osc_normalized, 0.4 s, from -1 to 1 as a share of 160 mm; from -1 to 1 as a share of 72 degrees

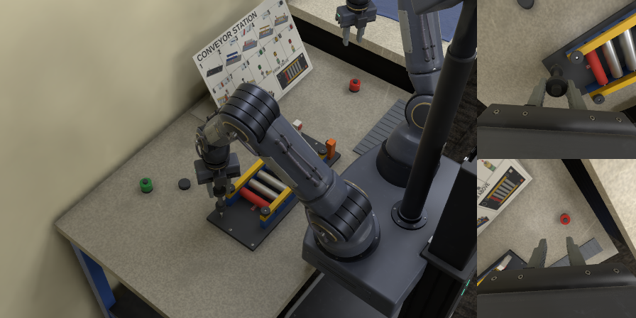R 428 -423 217, 0 0 -100, -55 -84 0, 34. L 407 226 135, 0 0 -100, -59 -81 0, 35. Base. Camera -293 905 1447, 43 -47 -77, -76 -65 -3

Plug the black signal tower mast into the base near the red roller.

[0.000, 0.000, 0.000, 0.000, 0.000, 0.000, 0.39, -0.007, 0.001, -0.084, 0.000, 0.000, 0.000, 0.54, 0.000, 0.000, 0.000]
